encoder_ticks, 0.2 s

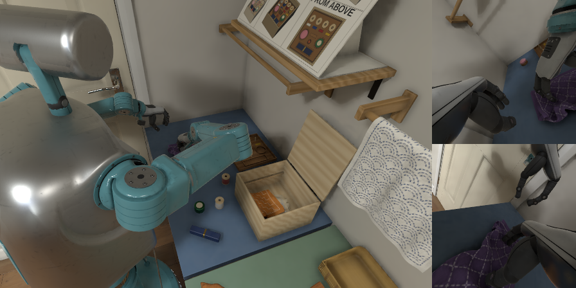R joints 89 5 -118 71 98 -23 -12, 496 80 16, 0 0 -100, 27 96 0, 75, tips 15 3 124, 21 92 125, 4 94 125. L joints 27 45 -34 126 16 -75 47, 493 221 105, 18 -2 -98, -98 6 -18, 28, tips 15 -25 124, 21 -68 125, 4 -68 125. Torso joints 277. Base. Camera -71 -524 807, 59 46 -67, 62 -78 2
3059,2102,709,2858,3160,1784,1910,75,15,3,124,21,92,125,4,94,125,2359,2556,1658,3486,2230,1198,2582,28,15,-25,124,21,-68,125,4,-68,125,277,0,0,2048

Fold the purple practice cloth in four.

3058,2100,709,2855,3163,1780,1907,78,15,1,124,21,92,125,5,96,125,2359,2557,1658,3485,2230,1198,2582,27,15,-25,124,21,-68,125,4,-68,125,277,0,0,2048
